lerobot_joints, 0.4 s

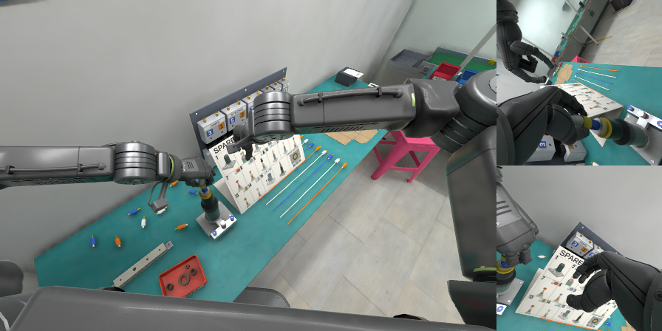R joints 100 24 -99 116 61 -66 71, 462 43 326, 0 0 -100, 86 50 0, 28, tips 12 19 104, 20 59 105, 6 60 105, -8 34 56, -18 33 50. L joints 103 69 -121 139 53 -39 22, 397 156 256, 20 7 -98, -50 86 -4, 12, tips 10 -24 104, 20 -49 105, 5 -50 104, -9 -36 47, -18 -35 43. Torso joints 785. Base. Head 4 52. Camera 127 7 698, 61 5 -79, 8 -100 0
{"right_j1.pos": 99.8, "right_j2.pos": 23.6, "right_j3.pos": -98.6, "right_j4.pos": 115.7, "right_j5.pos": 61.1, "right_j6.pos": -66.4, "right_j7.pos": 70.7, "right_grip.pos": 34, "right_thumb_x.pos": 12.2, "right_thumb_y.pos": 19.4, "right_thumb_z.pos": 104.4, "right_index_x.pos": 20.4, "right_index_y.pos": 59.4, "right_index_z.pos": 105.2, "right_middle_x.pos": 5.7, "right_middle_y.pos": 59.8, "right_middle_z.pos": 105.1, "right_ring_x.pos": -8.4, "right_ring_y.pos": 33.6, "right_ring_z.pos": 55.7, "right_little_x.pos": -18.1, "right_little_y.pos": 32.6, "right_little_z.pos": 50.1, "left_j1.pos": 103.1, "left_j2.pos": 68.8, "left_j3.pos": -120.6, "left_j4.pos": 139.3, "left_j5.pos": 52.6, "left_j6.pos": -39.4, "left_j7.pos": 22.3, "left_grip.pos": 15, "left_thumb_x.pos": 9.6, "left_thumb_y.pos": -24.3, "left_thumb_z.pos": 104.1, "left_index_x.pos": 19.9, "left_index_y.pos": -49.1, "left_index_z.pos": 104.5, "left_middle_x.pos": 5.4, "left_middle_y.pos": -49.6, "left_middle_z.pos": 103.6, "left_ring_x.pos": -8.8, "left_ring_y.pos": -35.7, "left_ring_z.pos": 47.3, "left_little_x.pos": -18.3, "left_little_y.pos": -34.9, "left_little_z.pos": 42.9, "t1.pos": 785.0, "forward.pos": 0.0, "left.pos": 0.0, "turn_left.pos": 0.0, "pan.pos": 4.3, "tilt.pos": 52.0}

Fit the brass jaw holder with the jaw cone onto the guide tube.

{"right_j1.pos": 99.5, "right_j2.pos": 23.6, "right_j3.pos": -98.8, "right_j4.pos": 115.8, "right_j5.pos": 60.6, "right_j6.pos": -66.3, "right_j7.pos": 70.9, "right_grip.pos": 34, "right_thumb_x.pos": 11.8, "right_thumb_y.pos": 20.1, "right_thumb_z.pos": 104.5, "right_index_x.pos": 20.3, "right_index_y.pos": 59.1, "right_index_z.pos": 105.1, "right_middle_x.pos": 5.7, "right_middle_y.pos": 59.9, "right_middle_z.pos": 105.1, "right_ring_x.pos": -8.5, "right_ring_y.pos": 33.7, "right_ring_z.pos": 55.1, "right_little_x.pos": -17.9, "right_little_y.pos": 32.6, "right_little_z.pos": 50.1, "left_j1.pos": 103.5, "left_j2.pos": 68.4, "left_j3.pos": -121.3, "left_j4.pos": 139.0, "left_j5.pos": 52.8, "left_j6.pos": -39.0, "left_j7.pos": 22.3, "left_grip.pos": 1, "left_thumb_x.pos": 15.0, "left_thumb_y.pos": -50.9, "left_thumb_z.pos": 94.0, "left_index_x.pos": 17.8, "left_index_y.pos": -37.9, "left_index_z.pos": 100.3, "left_middle_x.pos": 4.8, "left_middle_y.pos": -40.3, "left_middle_z.pos": 99.7, "left_ring_x.pos": -8.5, "left_ring_y.pos": -35.5, "left_ring_z.pos": 47.2, "left_little_x.pos": -18.0, "left_little_y.pos": -34.9, "left_little_z.pos": 42.8, "t1.pos": 788.1, "forward.pos": 0.1, "left.pos": 0.1, "turn_left.pos": 0.0, "pan.pos": 4.4, "tilt.pos": 52.0}
